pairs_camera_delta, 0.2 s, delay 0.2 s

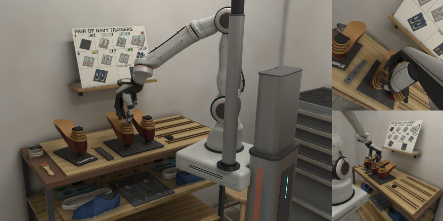R -195 32 1732, 0 96 29, -59 -24 77, 40, tips 22 36 177, 34 97 178, 9 97 178, -14 57 94, -30 55 84. Base. Camera 717, 0 -96 -29

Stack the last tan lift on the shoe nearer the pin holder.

position x=-45 y=-1 z=-8 rotation rx=+0.3 ry=-16.8 rz=-5.9 grip=-12 thumb thumb_x=+0 thumb_y=+10 thumb_z=-2 index index_x=-1 index_y=-5 index_z=-2 middle middle_x=-1 middle_y=-5 middle_z=-2 ring ring_x=+0 ring_y=+1 ring_z=-6 little little_x=+0 little_y=+1 little_z=-4 | base forward=+0 left=+0 turn_left=+0.0
